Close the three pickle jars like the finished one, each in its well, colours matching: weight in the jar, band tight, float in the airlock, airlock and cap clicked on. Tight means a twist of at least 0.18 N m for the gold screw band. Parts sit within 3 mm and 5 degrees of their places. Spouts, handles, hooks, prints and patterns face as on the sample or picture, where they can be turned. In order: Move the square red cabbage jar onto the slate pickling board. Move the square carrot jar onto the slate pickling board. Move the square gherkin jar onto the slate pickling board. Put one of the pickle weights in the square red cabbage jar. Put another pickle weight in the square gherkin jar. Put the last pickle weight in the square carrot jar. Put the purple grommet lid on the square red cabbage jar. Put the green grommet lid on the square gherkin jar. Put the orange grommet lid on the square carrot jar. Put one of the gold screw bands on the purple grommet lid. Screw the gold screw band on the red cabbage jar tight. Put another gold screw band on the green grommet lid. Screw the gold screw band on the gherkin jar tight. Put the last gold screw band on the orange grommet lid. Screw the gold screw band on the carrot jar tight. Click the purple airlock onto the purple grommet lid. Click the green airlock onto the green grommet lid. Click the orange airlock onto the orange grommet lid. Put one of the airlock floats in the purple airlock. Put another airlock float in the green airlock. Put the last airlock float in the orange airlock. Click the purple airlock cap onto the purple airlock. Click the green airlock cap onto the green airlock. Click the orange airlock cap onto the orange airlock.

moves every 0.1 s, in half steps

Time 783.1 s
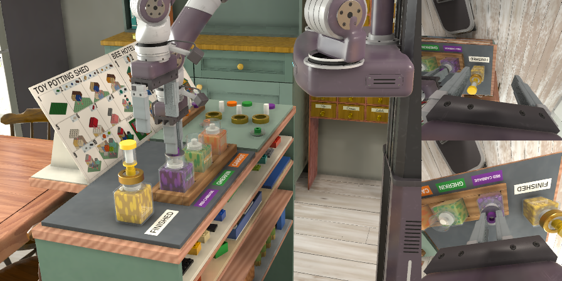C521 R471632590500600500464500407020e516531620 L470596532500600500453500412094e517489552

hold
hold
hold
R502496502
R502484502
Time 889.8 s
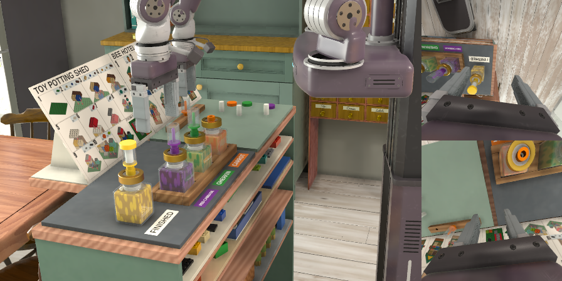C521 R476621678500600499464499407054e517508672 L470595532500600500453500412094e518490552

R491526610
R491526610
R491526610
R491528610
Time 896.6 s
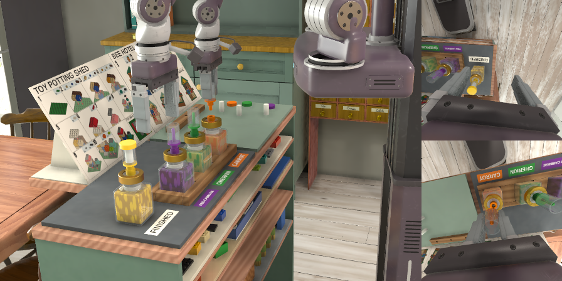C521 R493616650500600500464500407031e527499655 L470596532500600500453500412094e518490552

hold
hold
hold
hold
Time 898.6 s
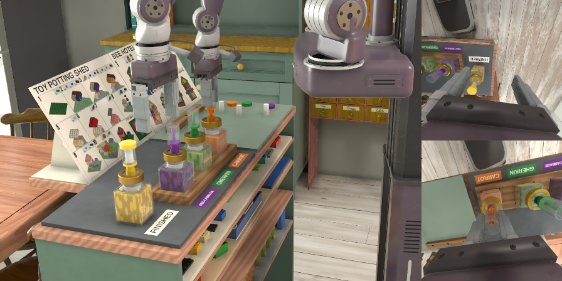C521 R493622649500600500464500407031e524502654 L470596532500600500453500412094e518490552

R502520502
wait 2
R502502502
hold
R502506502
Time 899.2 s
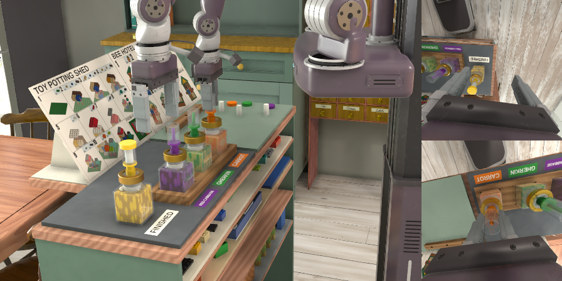C521 R493624649500600500464500407031e523504654 L470595532500600500453500412094e518490552

R502512502
R502518502
R502524504
R502526504
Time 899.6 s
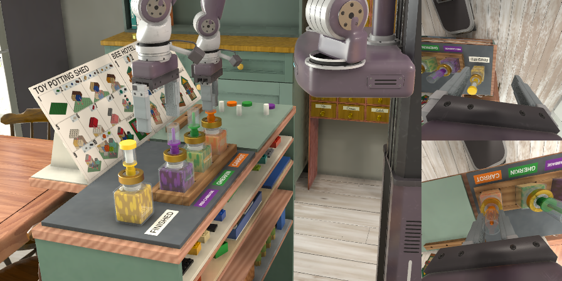C521 R493624649499600500464500407031e523504654 L470595532500600500453500412094e518490552

hold
R502520504
R502508504
R502498504
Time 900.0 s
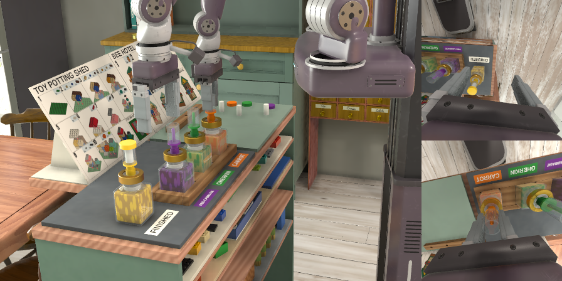C521 R493624649499600500464500407031e523504654 L470596532500600500453500412094e518491552

R502490504
R502486504
R504486501
R504490501
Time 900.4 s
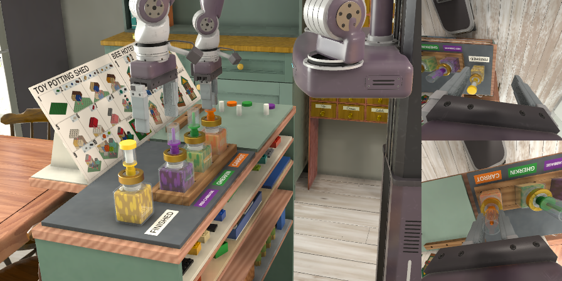C521 R493623649500600499464499407031e524503654 L470595532500600500453500412094e518490552

hold
hold
R500506502
R500514502502500500523
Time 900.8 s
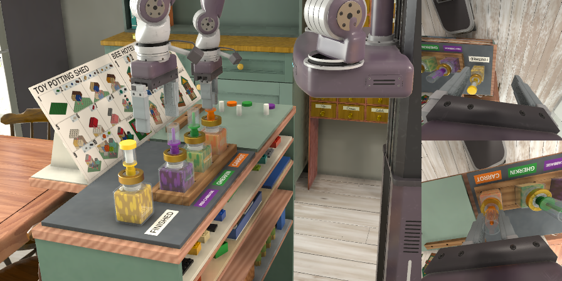C521 R493623649500600500464499407031e523503654 L470595532500600500453500412094e518490552

R502510502
hold
hold
R502492502
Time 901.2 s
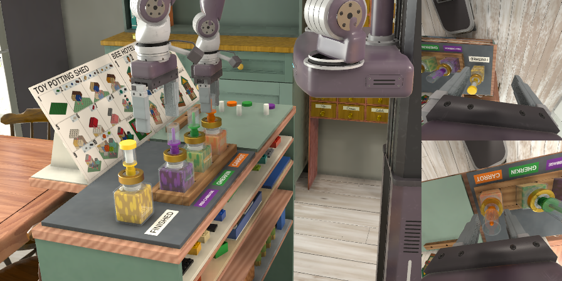C521 R493625649500600500464500407054e523505654 L470595532500600500453500412094e518490552

R500456502
R505420507498500500482
R521424536
R539456570500500500500
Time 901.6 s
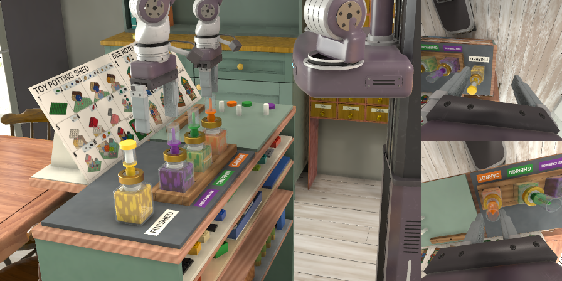C521 R494613651499600500464499407036e530496657 L470596532500600500453500412094e518490552

R550490593
R551514603
R551530603
R552536598
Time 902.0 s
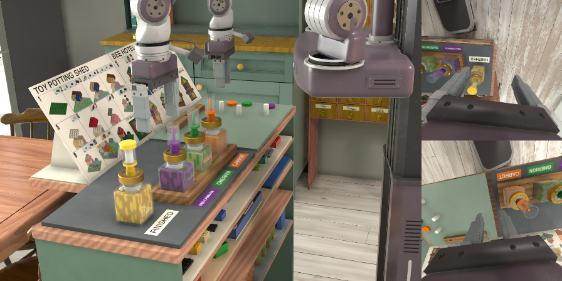C521 R504614671499600499465499407036e533494668 L470595533500600500453500412094e518491552

R554540598
R552540598
R555542600
R552542598
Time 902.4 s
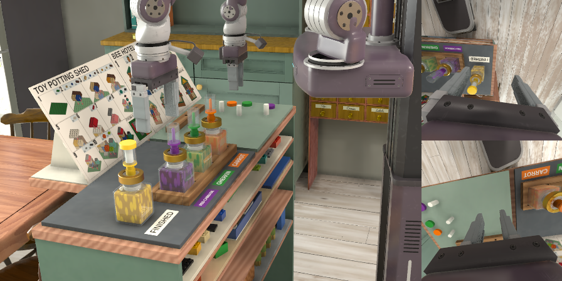C521 R515623691499600499465499407036e533499683 L470595532500600500453500412094e518490552

R550542599
R550542599
R553542600
R555542600
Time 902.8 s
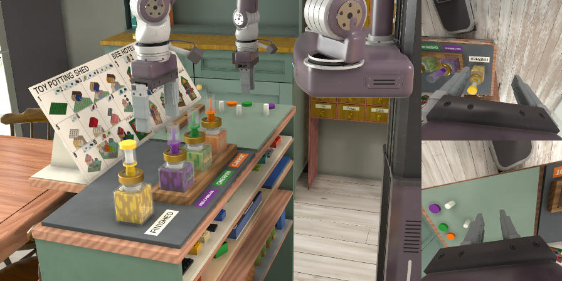C521 R525632711500600500465500406036e537507701 L470595533500600500453500412094e518490552

R552542598
R552542598
R550542595
R547542589
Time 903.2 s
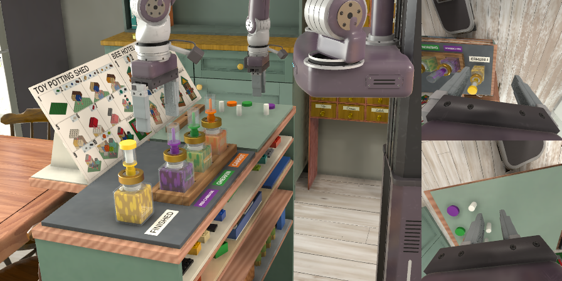C521 R535641731500600500464499407036e545516716 L470595533500600500453500412094e518490552

R537540568
R526536545
R515524522
hold
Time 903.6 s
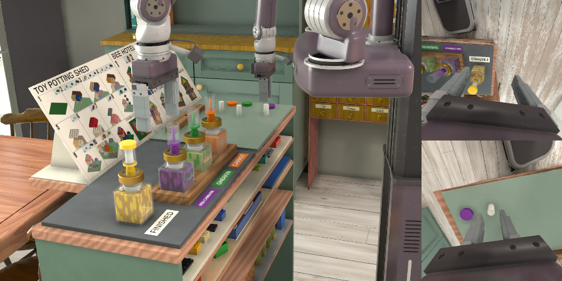C521 R540648741500600500465500407036e549524723 L470595533500600500453500412094e518490552

hold
R502498498500500500500
hold
R502498500
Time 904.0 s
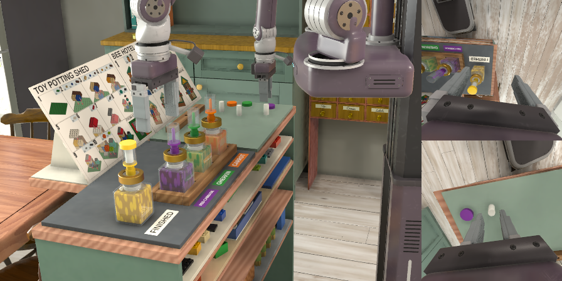C521 R540648741500600500465500406036e549524723 L470595533500600500453500412094e518490552

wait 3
R500498498
hold
R502498498
hold
hold
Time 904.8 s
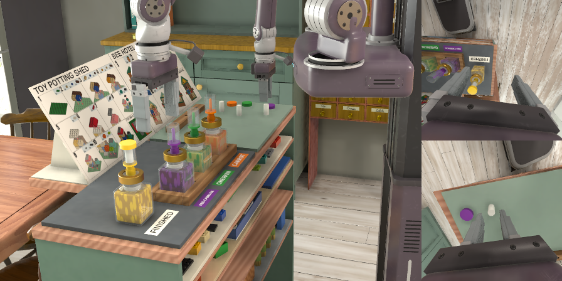C521 R540648741500600500465500407036e549524723 L470595533500600500453500412094e518490552

hold
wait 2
R502518500
R504534500
R504528500
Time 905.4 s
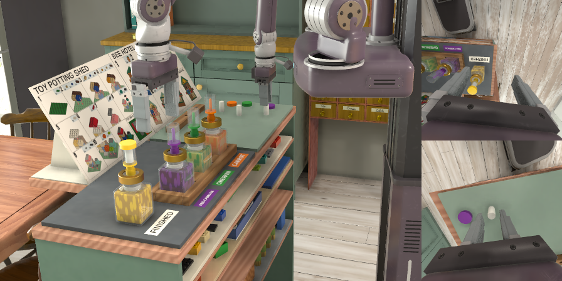C521 R540653741500600500465500406036e548528724 L470595533500600500453500412094e518490552

R502512500
hold
hold
R502498498500500500475
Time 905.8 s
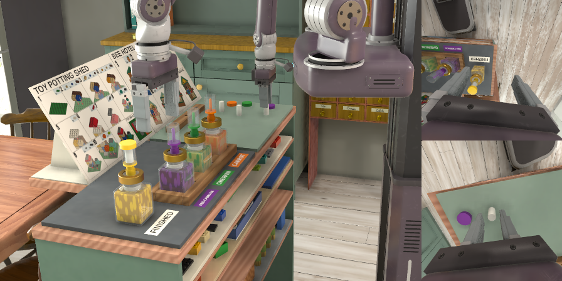C521 R540654742500600500465500407036e548529725 L470595533500600500453500412094e518490552

hold
R502498500
hold
hold
hold
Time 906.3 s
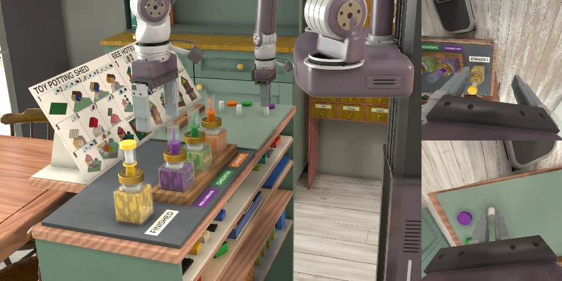C521 R540654742500600500465500406017e548529725 L470595533500600500453500412094e518490552

R502484498
R499468494
R488450469
R477440440
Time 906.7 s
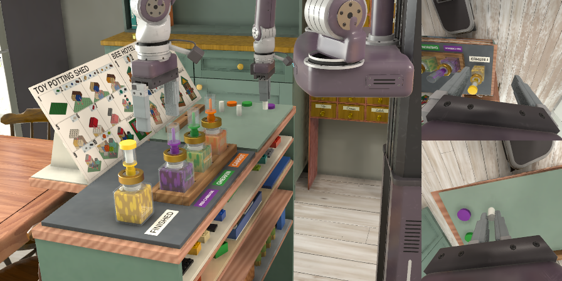C521 R539648739500600500464500407017e548524722 L470595533500600500453500412094e518490552

R466438418
R460444408
R462450406
R460450404
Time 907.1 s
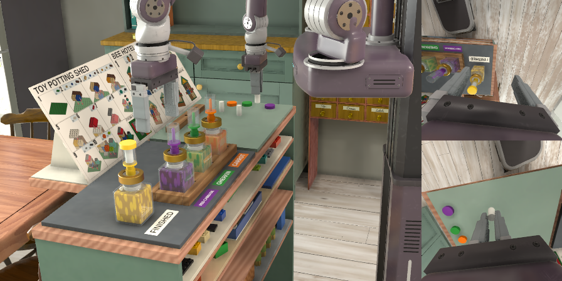C521 R531636722500600501464501407017e541511709 L470595533500600500453500412094e518490552

R460452406
R460452406
R460450404
R460450406
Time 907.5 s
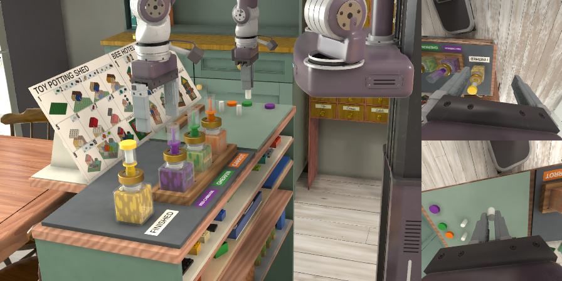C521 R522625700500600501464501407017e536501693 L470595533500600500453500412094e518490552

R458450404
R460452406498500500500
R458450406
R460450406
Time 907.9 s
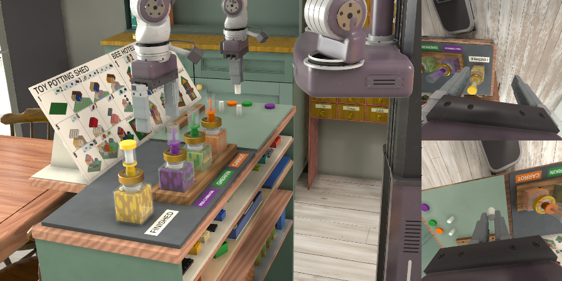C521 R513615681500600501464501407017e536493676 L470595532500600500453500412094e518490552

R458450406498500500500
R458452404
R458456402
R456462403
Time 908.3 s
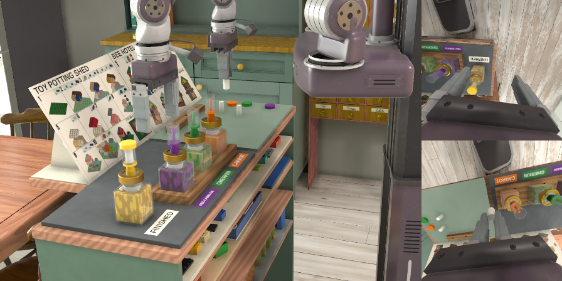C521 R504606661500600501464501407017e538488663 L470595532500600500453500412094e518490552

R455470399
R455482399
R455490395
R455496395
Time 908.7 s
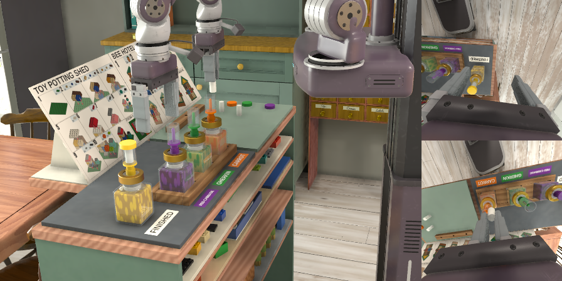C521 R494602640500600501464501407017e535489652 L470595532500600500453500412094e518490552

R455498397
R453500397
R453500395
R455498395
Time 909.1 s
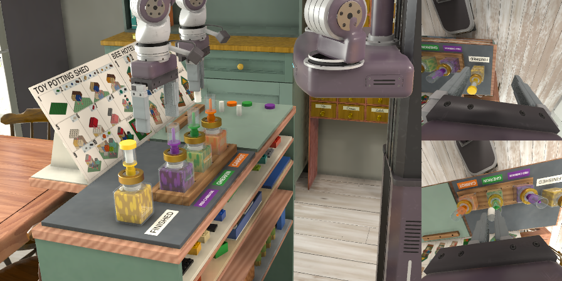C521 R484603619500600501464501407017e530496641 L470596532500600500453500412094e518490552

R455498397498500502500
R455500397
R457504400
R460508408
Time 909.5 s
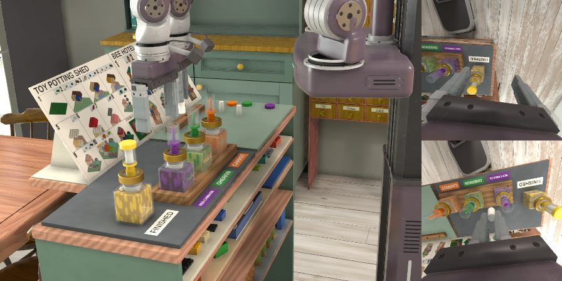C521 R475603598500600501464501407017e524506629 L470596532500600500453500412094e518490552

R470516433
R481522460
R494518481
hold
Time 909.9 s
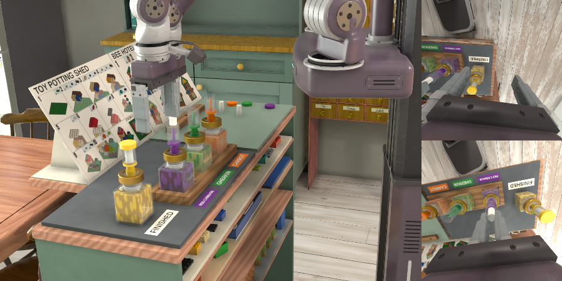C521 R471607590500600500464500407017e521514624 L470596532500600500453500412094e518490552

hold
hold
hold
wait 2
R500498504
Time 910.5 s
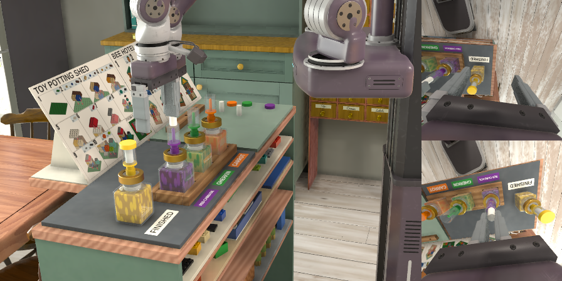C521 R471607590500600500464500407017e521514623 L470596532500600500453500412094e518490552

hold
hold
hold
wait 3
R502506504
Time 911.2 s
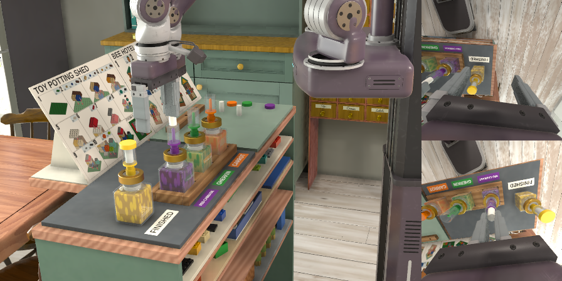C521 R471607590500600500464500407017e521515624 L470596532500600500453500412094e518490552

R501514506
R501522506
R502524502
R502526502
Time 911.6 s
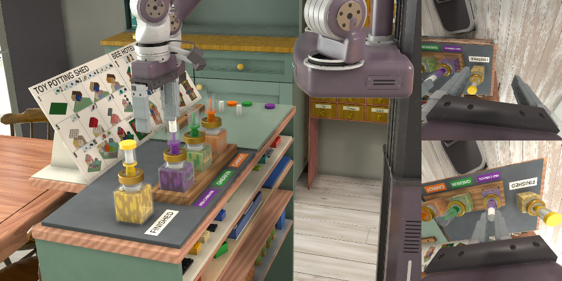C521 R471612590500600500464500407017e520517623 L470596532500600500453500412094e518490552

R502522502
R502512502
hold
hold
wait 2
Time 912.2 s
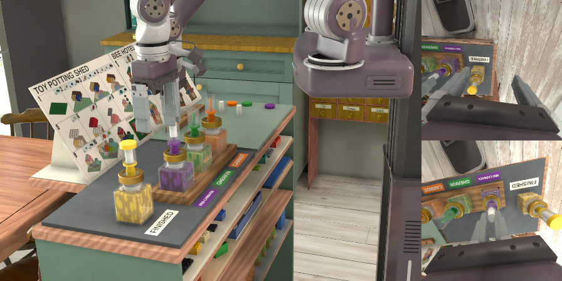C521 R471614590500600500464500407017e519519623 L470595532500600500453500412094e518490552

R502498502500500500514
hold
hold
hold
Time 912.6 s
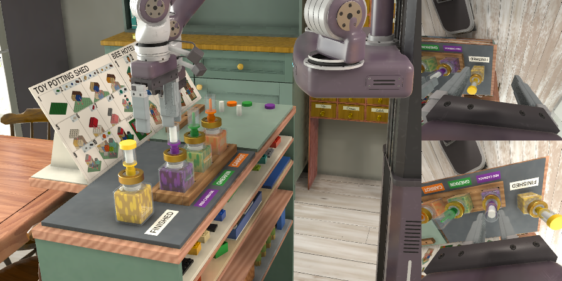C521 R471614590500600500464500407031e519519623 L470596532500600500453500412094e518490552

R502490502
R502476502
R509468523500500500505
R519468558
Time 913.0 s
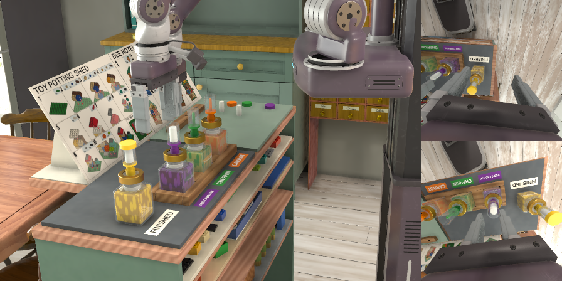C521 R471610593500600500464500407036e520516624 L470596532500600500453500412094e518490552

R529478589
R533490605
R536500610
R536504612
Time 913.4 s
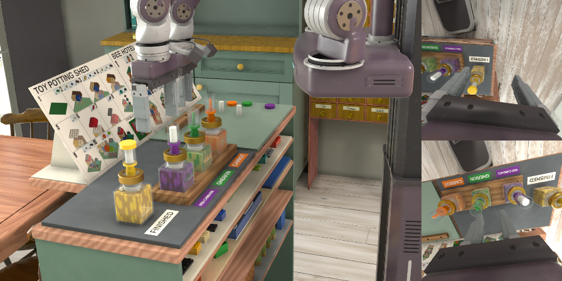C521 R478609614499600500464499407036e523505635 L470595533500600500453500412094e518490552

R536504610
R534502609
R534502611
R536502612
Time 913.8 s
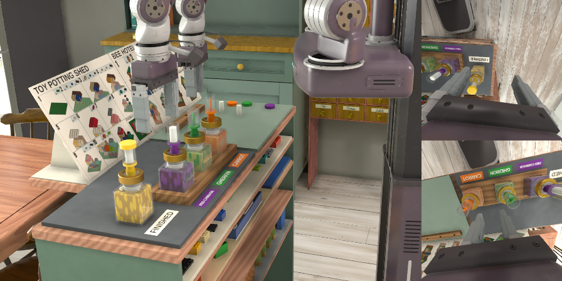C521 R485609636499600500464499407036e526498647 L470596532500600500453500412094e518490552

R536504612
R536506612
R534510609
R534516609
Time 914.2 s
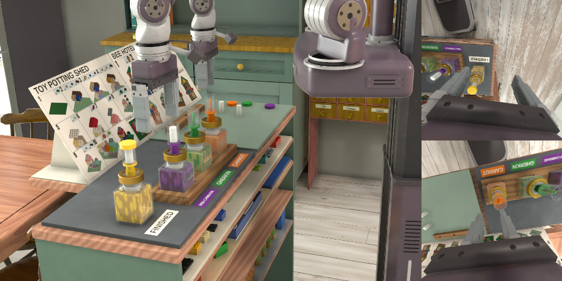C521 R491611659499600500464499407036e528495659 L470595532500600500453500412094e518490552

R533522607
R533532605
R533538603
R533542603
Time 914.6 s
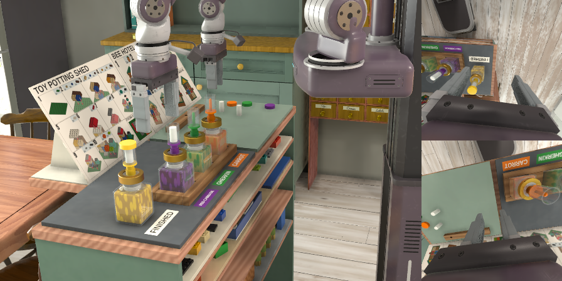C521 R498618680500600500464500407036e528497672 L470595532500600500453500412094e518490552

R531542601
R533544603
R531542603
R533542603500500500500
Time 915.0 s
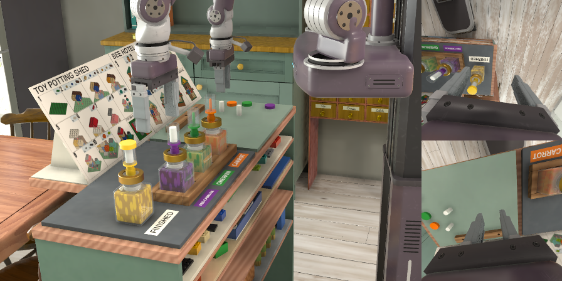C521 R504627701500600500464500407036e527504687 L470595533500600500453500412094e518490552

R533544601
R533544603
R531544603
R531542603
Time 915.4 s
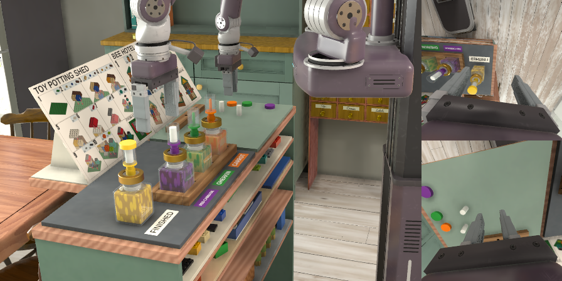C521 R510635719500600499464499407036e530513703 L470595533500600500453500412094e518490552

R530542599
R530544597
R526544581
R519540558
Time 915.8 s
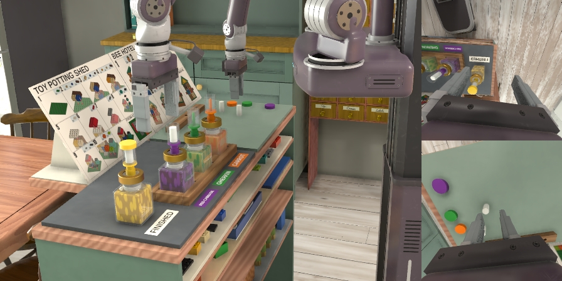C521 R516645739500600499464499407036e534524716 L470595533500600500453500412094e518490552

R512530533
hold
hold
hold
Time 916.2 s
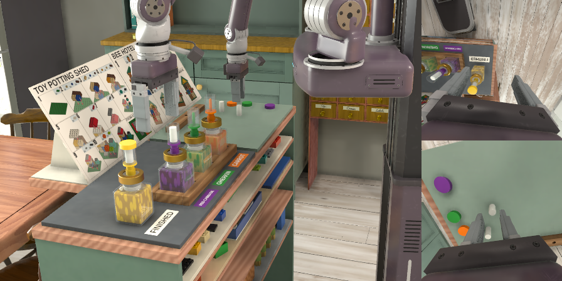C521 R517648742500600500464500407036e535528719 L470595533500600500453500412094e518490552

hold
hold
hold
R502500498
hold
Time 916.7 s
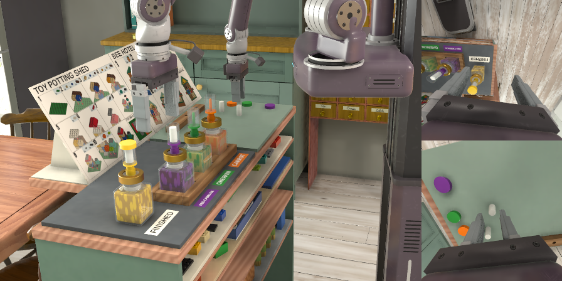C521 R517648742500600500464500407036e535528719 L470595533500600500453500412094e518490552

hold
hold
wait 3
R502516498
R504532498
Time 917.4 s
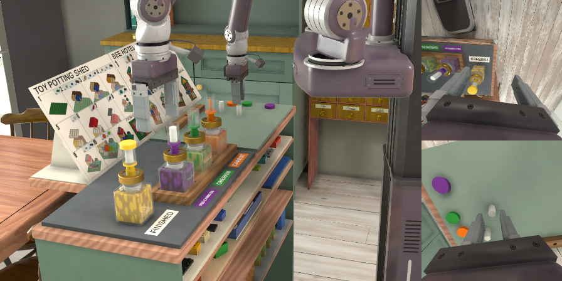C521 R517651742500600500464500407036e535529719 L470595533500600500453500412094e518490552

R504528498
R502512500
hold
hold
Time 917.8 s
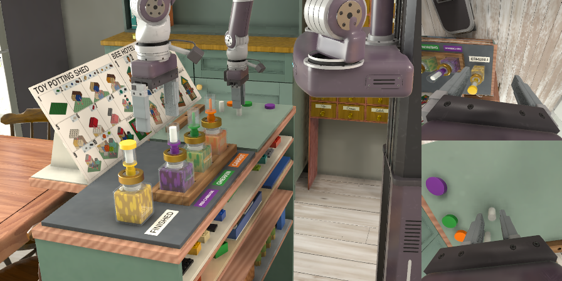C521 R517654742500600500464500407036e534532720 L470595533500600500453500412094e518490552

R502498498500500502475
hold
hold
R502498500
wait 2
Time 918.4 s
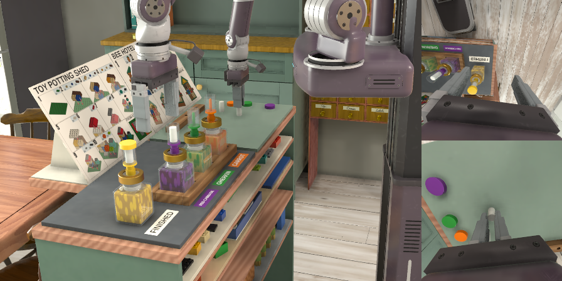C521 R517654742499600500464500407017e534532720 L470595533500600500453500412094e518490552

R502484500
R501466494
R494448468
R486438439
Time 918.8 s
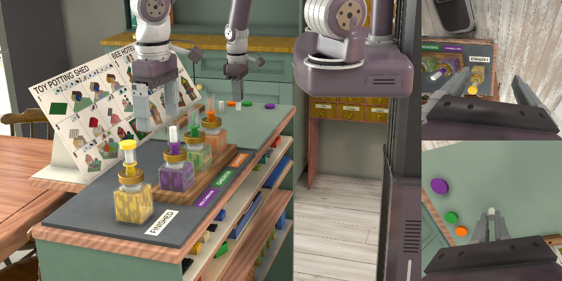C521 R516646738499600500464500407017e534526717 L470595533500600500453500412094e518490552

R480438418500500498500
R476442406
R476448404
R476448404
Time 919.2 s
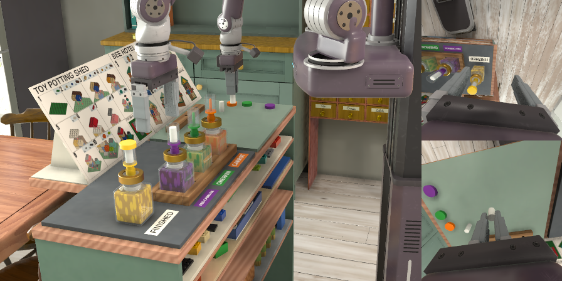C521 R510634719500600501464501407017e531514704 L470595533500600500453500412094e518490552

R476448404
R478448402
R478448402
R476450404
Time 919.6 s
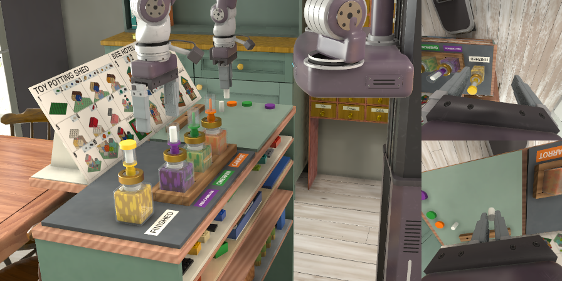C521 R505624700500600501464501407017e529503689 L470595533500600500453500412094e518490552

R474448404
R476448404
R476448404
R476448404
